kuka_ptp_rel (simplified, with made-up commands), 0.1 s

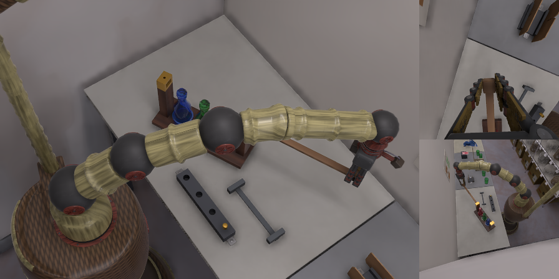R joints 11 50 9 47 1 74 -142, 816 -151 211, 0 1 -100, -76 -65 0, 30. Torso joints 270. Base. Camera 147 -719 1756, 17 46 -87, 94 -33 1

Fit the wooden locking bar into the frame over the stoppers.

PTP_REL {A1 -0.45, A2 -1.67, A3 0.94, A4 1.84, A5 0.00, A6 -1.12, A7 0.43}
GRIP(22.0)
